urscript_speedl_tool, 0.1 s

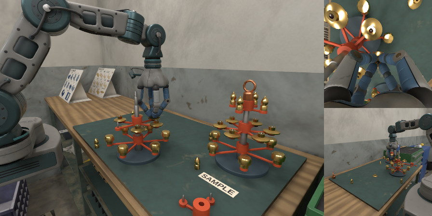R -33 186 622, 0 100 0, 97 0 24, 11, tips 0 -15 157, 15 0 158, 0 15 157, -15 0 157. Base. Camera 339, 0 26 96, 100 1 0

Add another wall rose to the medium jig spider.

speedl(in_tool([0.000, -0.001, 0.006, 0.00, 0.00, 0.00]), a=5)
rq_move(255)
set_thumb([0.000, 0.000, 0.000])
set_index([0.000, 0.000, 0.000])
set_middle([0.000, 0.000, 0.000])
set_ring([0.000, 0.000, 0.000])
set_base([0.000, 0.000, 0.00])
